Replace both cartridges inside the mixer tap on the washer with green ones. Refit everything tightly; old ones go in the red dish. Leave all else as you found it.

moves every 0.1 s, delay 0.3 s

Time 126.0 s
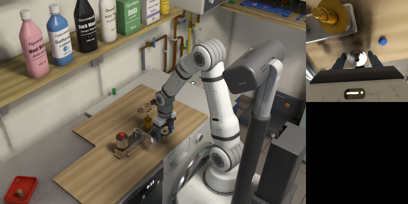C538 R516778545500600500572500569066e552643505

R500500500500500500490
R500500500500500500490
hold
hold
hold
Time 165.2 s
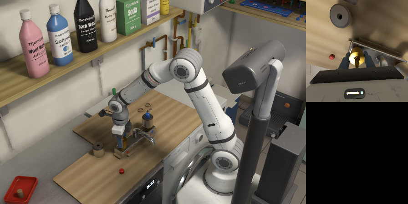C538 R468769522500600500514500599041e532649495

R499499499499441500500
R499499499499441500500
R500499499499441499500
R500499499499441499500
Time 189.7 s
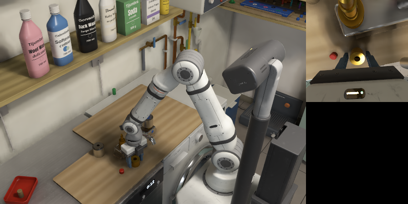C538 R483782505501600500575500566054e533647490

R496473504
R492473510
R484472518
R478470526
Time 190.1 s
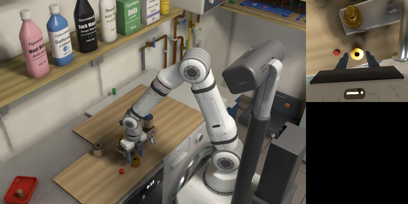C538 R482774505500600500575500566054e539644488

R474472530
R474478531
R478491526
R485503518
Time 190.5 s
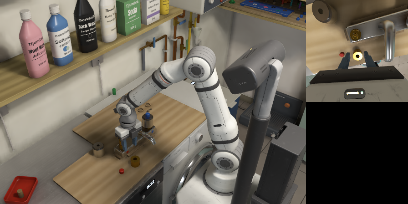C538 R476762513500600500575500566043e542643489

R492512509
R497516503
R500516500
R501514500
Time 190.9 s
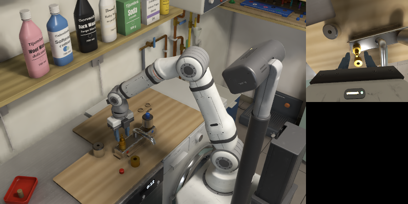C538 R468759522501600500575500566043e537646493

R500510500
R500508500
hold
hold
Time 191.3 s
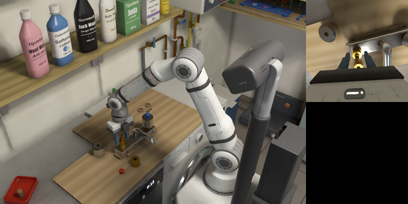C538 R467765522501600500575500566043e534648495

hold
R500500500500500500460
R500500500500500500460
R500500500500500500460
R501499500500500500460
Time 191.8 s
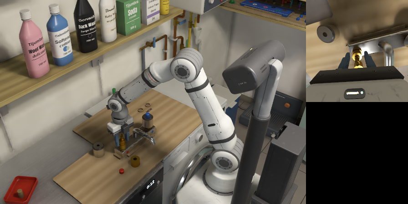C538 R467767522500600500575500566043e533648495

R500500500500500500467
R500500500
hold
hold
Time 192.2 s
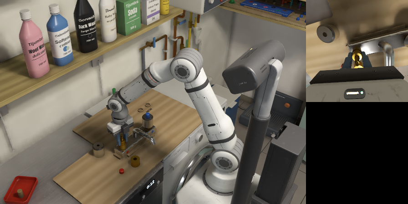C538 R467767522500600500575500566028e533648495

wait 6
R500497500
R500492500
R500485500
R500481499
R494483493
R486488486
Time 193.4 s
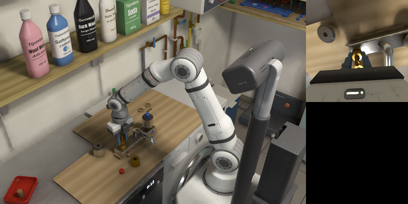C538 R467766522500600500575500566028e533648495

R476499477
R470509471
R469519468
R470525470
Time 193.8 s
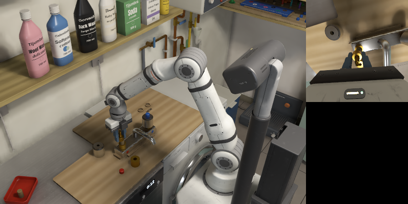C538 R465759520500600500575500566028e535647493

R475531475
R481534481
R488532488
R495526494
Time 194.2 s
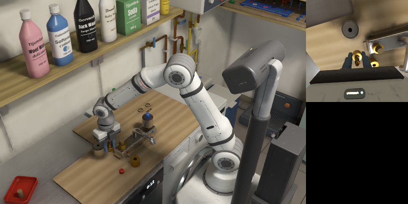C538 R453766508501600500575499566028e525652490

R499519498
R500513500
R500508500
R500504500500500500513
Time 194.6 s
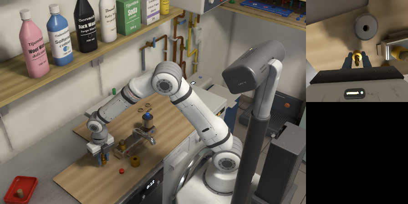C538 R447779502501600500575499566028e515658489

hold
hold
hold
hold
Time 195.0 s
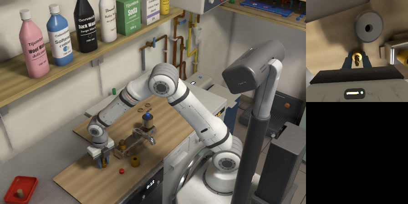C538 R447783502500600500575500566028e513660489

R500500500
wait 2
R501494500
R501488500
R500480500
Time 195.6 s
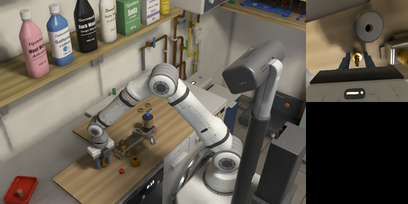C538 R447783502501600500575500566041e513660489

R499475500
R500471500
R501471501501500501493
R505473506504500504500
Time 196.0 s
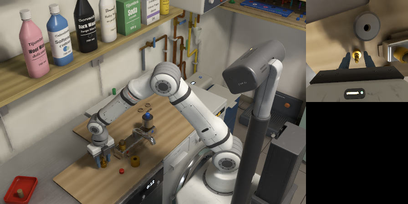C538 R447779502500600500575500566041e515658489

R511475513507500506500
R522475523508500508500
R530477532509500509500
R535482536509500509500
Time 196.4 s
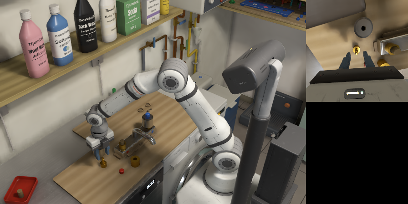C538 R448767503498600502575500566035e522653488

R534488535509500508500
R526499528509500508500
R518508520509500507500
R509514510506500505500
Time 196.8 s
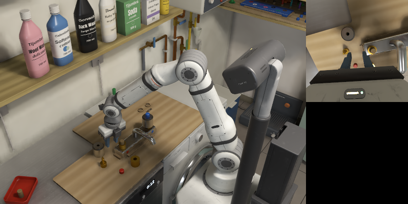C538 R459758514486598514575501566034e538645487

R503515503
R500515500
R499513500
R500510500
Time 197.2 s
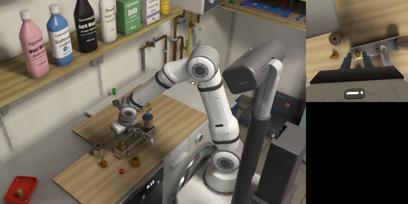C538 R467760523476594524575501566034e545642487

R500507500
hold
hold
hold
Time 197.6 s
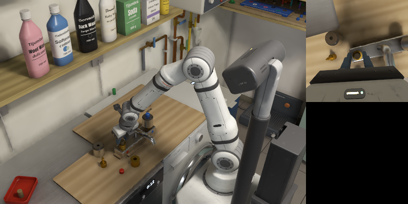C538 R467766523476594525575501566034e541643489

R501500500500500500466
hold
hold
hold
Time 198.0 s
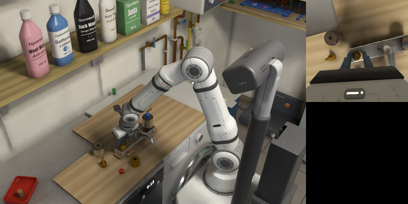C538 R466766523476594525575502566034e541644489

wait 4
R500498500
R500496500
R500494500
R500492500
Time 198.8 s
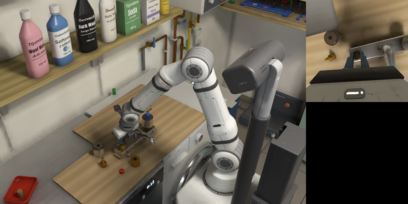C538 R467767523476594525575502566019e541644489

R500490500
R500490500
R500491499
R501489499
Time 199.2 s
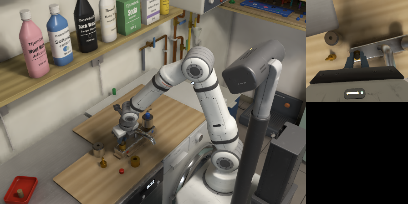C538 R467765523477594524575501566019e541643489

R501489499
R501489499
R501492499
R500494500
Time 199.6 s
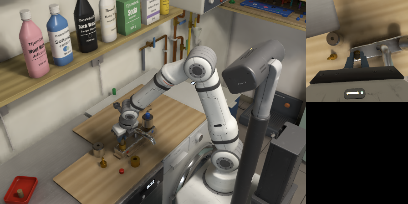C538 R467762523476594525575501566019e543643488

R500497500
R500498500
hold
hold
